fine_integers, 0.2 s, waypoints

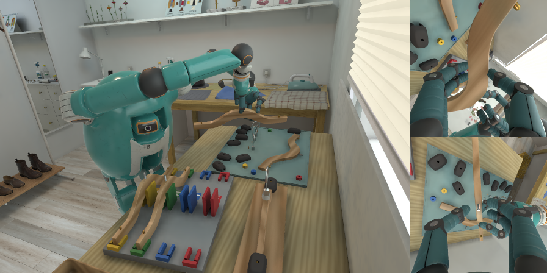R 417 258 269, -32 35 -88, -61 64 47, 30, tips 0 -24 145, 12 23 147, -12 23 147. L 434 330 217, 60 -64 -48, 66 7 74, 31, tips 0 23 144, 12 -24 146, -12 -25 146. Base. Camera 1004 -512 563, -66 63 -40, 71 70 -7
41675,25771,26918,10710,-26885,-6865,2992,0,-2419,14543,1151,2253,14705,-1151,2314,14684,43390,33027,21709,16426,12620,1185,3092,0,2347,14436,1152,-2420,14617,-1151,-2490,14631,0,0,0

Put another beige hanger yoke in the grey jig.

40963,26486,24860,10770,-26872,-6855,1806,0,-1919,14543,1151,1653,14705,-1152,1632,14684,43391,33083,21660,16359,12707,1158,1658,0,-1248,12493,1151,680,13284,-1151,802,13134,34,-40,-3
